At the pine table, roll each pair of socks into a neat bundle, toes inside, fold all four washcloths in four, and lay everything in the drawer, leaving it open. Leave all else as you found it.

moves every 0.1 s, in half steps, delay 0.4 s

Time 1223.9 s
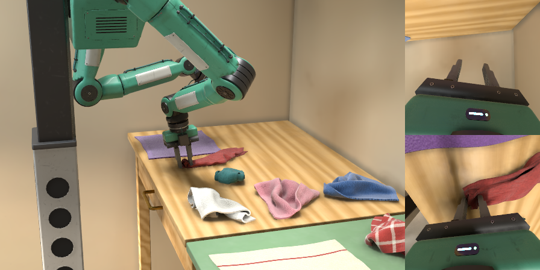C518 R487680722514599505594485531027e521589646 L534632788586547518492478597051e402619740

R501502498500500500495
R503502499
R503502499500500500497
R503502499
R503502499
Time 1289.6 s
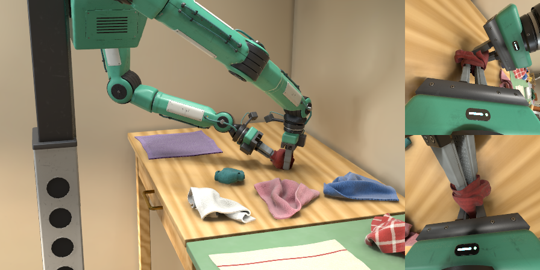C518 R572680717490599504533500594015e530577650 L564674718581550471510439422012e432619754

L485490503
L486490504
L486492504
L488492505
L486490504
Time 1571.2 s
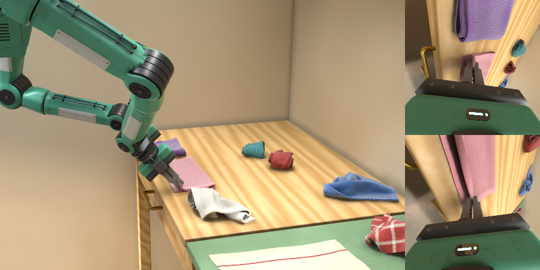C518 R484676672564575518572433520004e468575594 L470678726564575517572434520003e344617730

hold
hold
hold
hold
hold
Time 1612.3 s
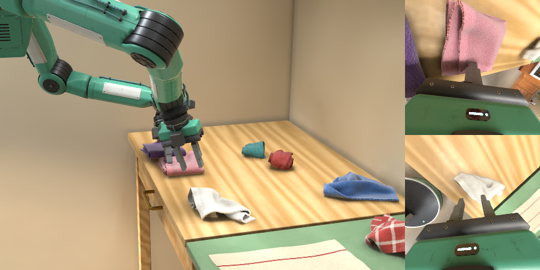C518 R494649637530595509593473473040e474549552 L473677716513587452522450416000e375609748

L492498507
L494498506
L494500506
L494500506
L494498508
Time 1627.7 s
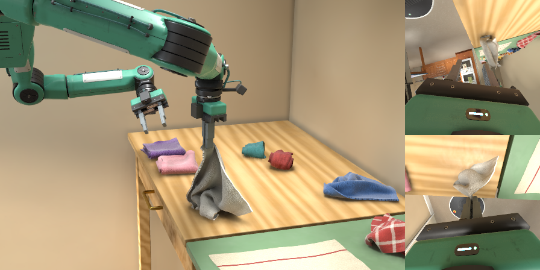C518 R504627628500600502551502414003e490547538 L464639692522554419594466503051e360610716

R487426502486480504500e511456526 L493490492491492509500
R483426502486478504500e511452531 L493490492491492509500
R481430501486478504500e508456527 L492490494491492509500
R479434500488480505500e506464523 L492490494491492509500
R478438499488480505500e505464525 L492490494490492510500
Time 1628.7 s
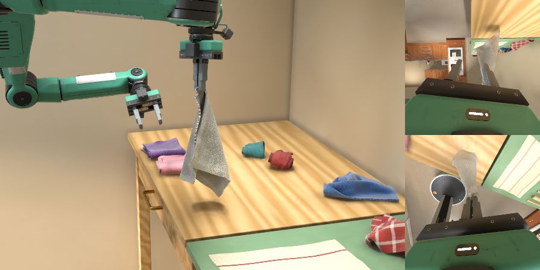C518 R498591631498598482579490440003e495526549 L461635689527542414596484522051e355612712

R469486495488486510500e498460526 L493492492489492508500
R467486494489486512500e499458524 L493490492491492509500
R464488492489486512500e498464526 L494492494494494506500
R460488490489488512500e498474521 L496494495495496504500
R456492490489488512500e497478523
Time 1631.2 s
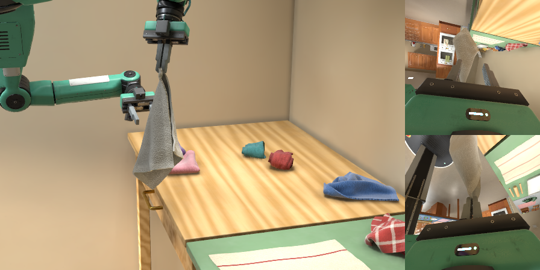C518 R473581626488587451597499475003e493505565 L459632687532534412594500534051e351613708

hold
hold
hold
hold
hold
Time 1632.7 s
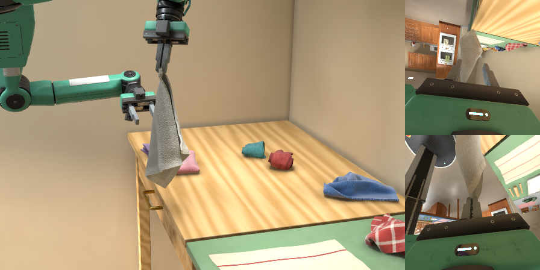C518 R473581626488587451597499475003e493505565 L459632687532534412594500534051e351613708

hold
hold
hold
hold
hold
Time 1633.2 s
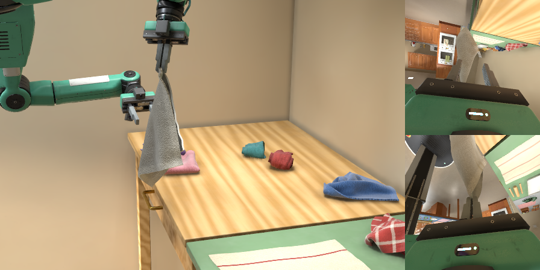C518 R473581626488587451597499475003e493505565 L459632687532534412594500534051e351613708

hold
hold
hold
hold
hold
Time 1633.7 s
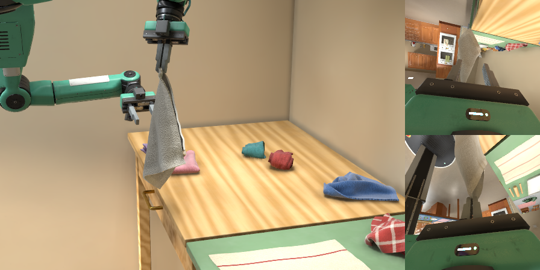C518 R473581626488587451597499475003e493505565 L459632687532534412594500534051e351613708

hold
hold
hold
hold
hold
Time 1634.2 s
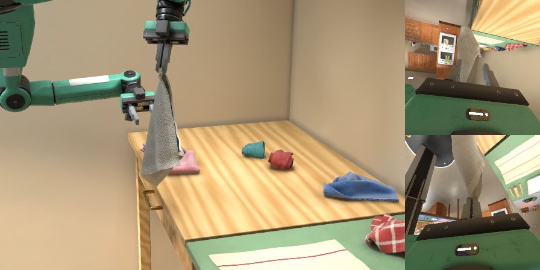C518 R473581626488587451597499475003e493505565 L459632687532534412594500534051e351613708

hold
hold
hold
hold
hold
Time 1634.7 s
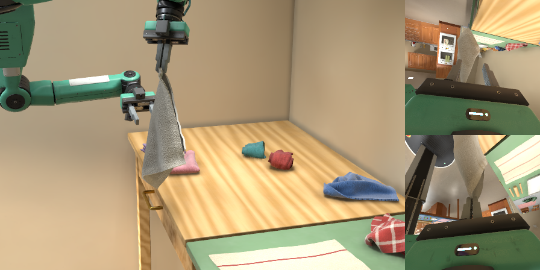C518 R473581626488587451597499475003e493505565 L459632687532534412594500534051e351613708

hold
hold
hold
hold
hold
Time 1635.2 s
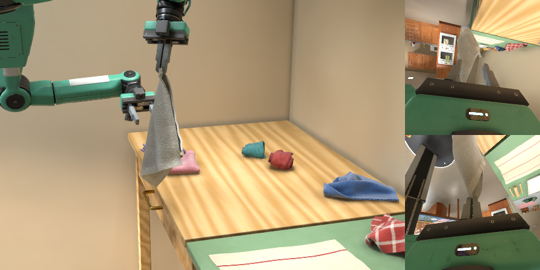C518 R473581626488587451597499475003e493505565 L459632687532534412594500534051e351613708

hold
hold
hold
hold
hold
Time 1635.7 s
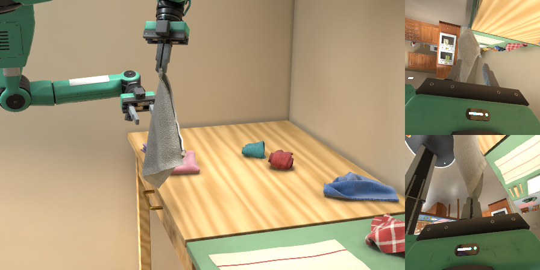C518 R473581626488587451597499475003e493505565 L459632687532534412594500534051e351613708

hold
hold
hold
hold
hold
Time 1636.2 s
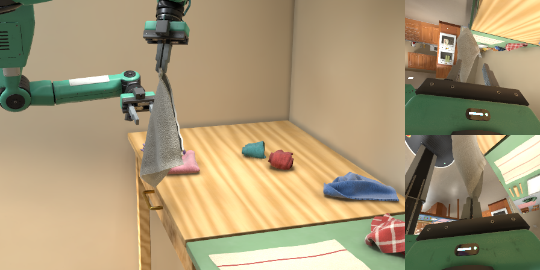C518 R473581626488587451597499475003e493505565 L459632687532534412594500534051e351613708

hold
hold
hold
hold
hold
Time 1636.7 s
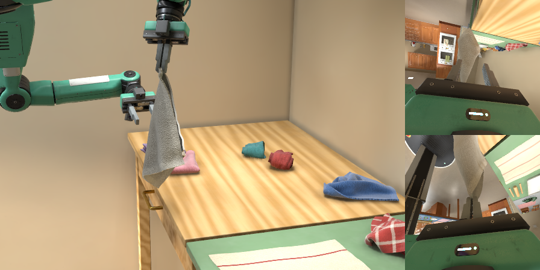C518 R473581626488587451597499475003e493505565 L459632687532534412594500534051e351613708

hold
hold
hold
hold
hold
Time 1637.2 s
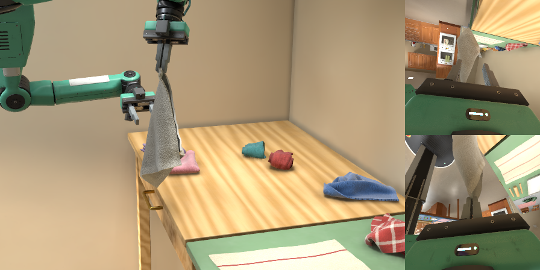C518 R473581626488587451597499475003e493505565 L459632687532534412594500534051e351613708

hold
R499498497502486501500
R502498496502470501500
R502498496500464500500
R501498498500464500500
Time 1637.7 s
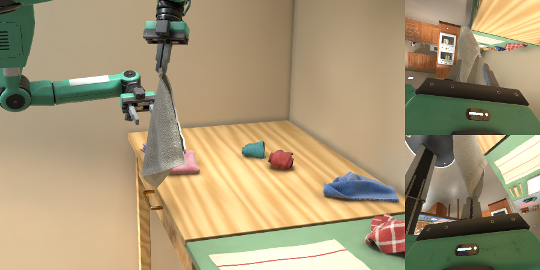C518 R473581626488587451597499475003e493505565 L459632687532534412594500534051e351613708

R503498499500464500500
R504498497500464500500e496488512
R502498496500466500500
R502498496500466500500
R504498497500464500500
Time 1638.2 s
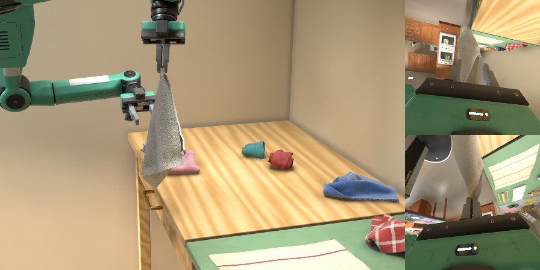C518 R474581626501587450600500502003e492504567 L459632687532534412594500534051e351613708

R504498497500464500500
R502498496503466499500
R502498496502466501500
R502498496500464500500
R504500497500464500500
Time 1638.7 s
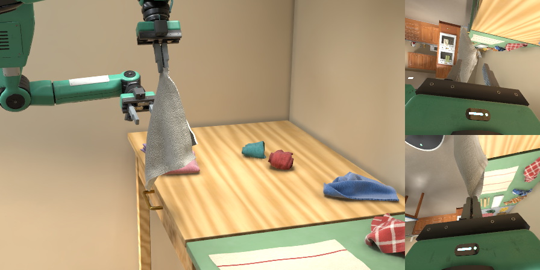C518 R476580626518587453594500535003e492502568 L459632687532534412594500534051e351613708

R501500498500464500500e498486495
R502498496500466500500
R502498496500466500500
R504498497500464500500
R504498497500464500500
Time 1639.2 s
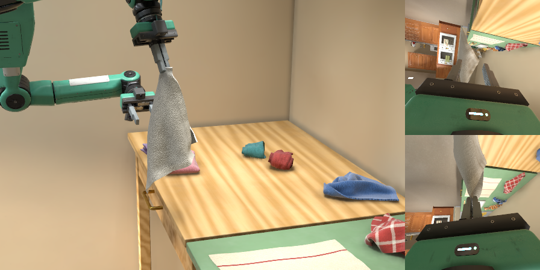C518 R477581626532587462578499563003e491499567 L459632687532534412594500534051e351613708

R504498497502466501500
R502498496502466501500
R502498496500464500500
R504498497501464498500
R503500499501464498500
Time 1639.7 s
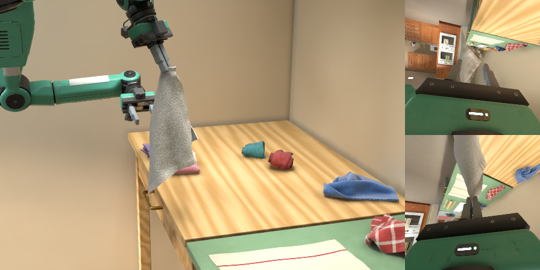C518 R478580627542587473555500583003e491497564 L459632687532534412594500534051e351613708

R501500498500464500500 L497498496500502500500
R502498496500466500500 L498496495498504499497
R504498497502466501500e497488467 L501496494498506499500
R504498497502464501500 L500496491498506499500
R502498496500464500500 L502494488500506500500
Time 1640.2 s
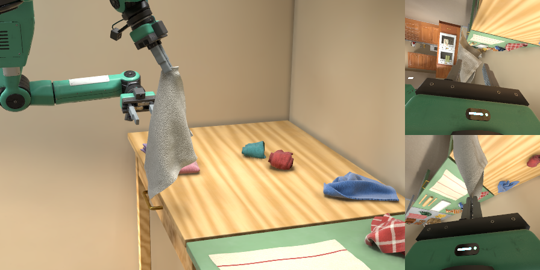C518 R479581627549586490522499598003e492495557 L459632687532534412594500534051e351613708

R502498496500466500500 L503494486500506500500
R504500497500464500500 L504492484498506499500
R504500497500464500500 L503492481498506499500
R501498498502464501500 L504492480498506499500
R501498498502466501500 L505490478498506499497
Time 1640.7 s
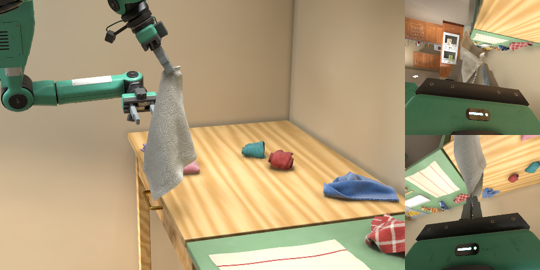C518 R480580627550586506489499599003e491493548 L459631685528532410596500529048e354613709

R504498497500466500500 L508490477497506501500
R504498497500464500500 L509490475
R503498499500464500500 L507490474498504499500
R501500498500464500500 L506488472498506499500
R501500498502464501500 L509488471498506499500
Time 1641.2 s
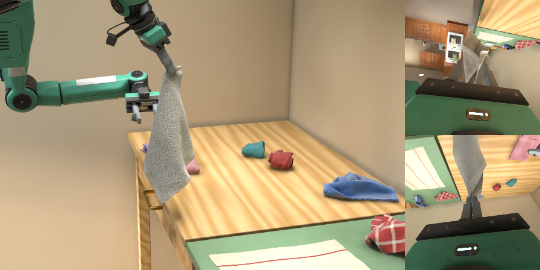C518 R481580627545587523457499590003e490492537 L461629680523531408597500524045e358614708

R503498499502466501500 L510486469498506499497
R503498499500466500500 L510486469498506499497
R503498499500464500500 L510488469498506499500e525504484
R503498499500464500500 L510488469498506499500
R501498498500464500500e488480484 L509486466498506499500
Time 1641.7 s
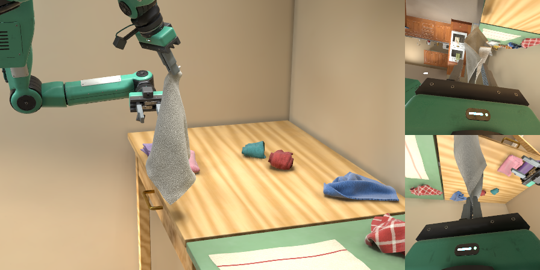C518 R482580627535586536430498571003e487492526 L464627673518529406598500519045e363615706

R501498498499464502500 L509486466498506499500
R500500500499464502500e493492487 L511486467498506499500
R500500500500464500500 L511486467498506499500
R501498498500466500500 L508486468
R501496498500480500500 L504490480500502500500
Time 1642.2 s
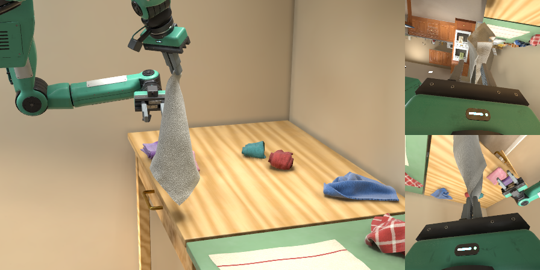C518 R483580626522586546410499544003e484487521 L467623664513527405599500513042e368616702

hold
hold
hold
hold
hold
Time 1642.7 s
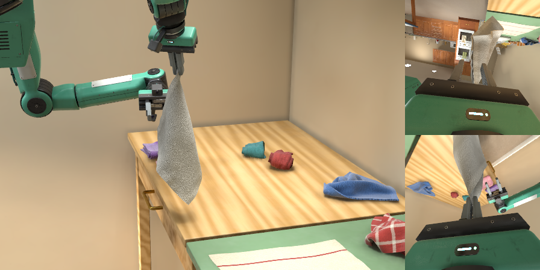C518 R484580626509586550402499521003e483486519 L470621657509526404600500510042e372616700

hold
L497500501
hold
hold
hold
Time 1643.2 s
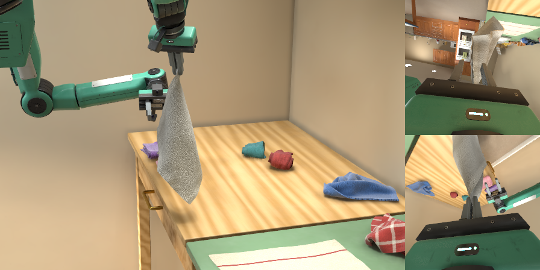C518 R484580626509586549402499521003e483486519 L470621657509526404600500510042e372616700

hold
hold
hold
hold
hold
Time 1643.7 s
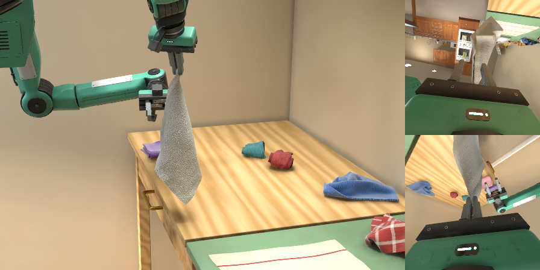C518 R484580626509586549402499521003e483486519 L470621657509526404600500510042e372616700

hold
hold
hold
hold
hold
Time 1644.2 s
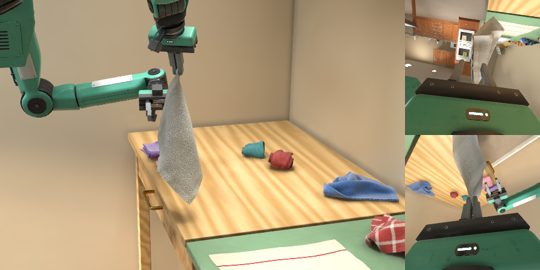C518 R484580626509586549402499521003e483486519 L470621657509526404600500510042e372616700

hold
hold
hold
hold
hold
